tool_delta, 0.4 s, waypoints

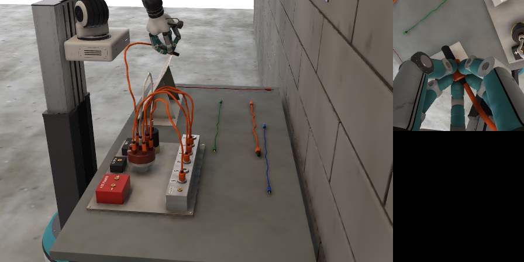R -107 422 1641, 24 92 31, -97 24 4, 18, tips 0 -16 145, 13 -5 147, 11 14 146, -11 13 146, -14 -5 146. Base. Camera 832, 0 42 91, 100 0 0

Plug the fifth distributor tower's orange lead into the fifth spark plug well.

R500500500500500500485t500503499i492503495m496495497r506495496l506502497 B537400500
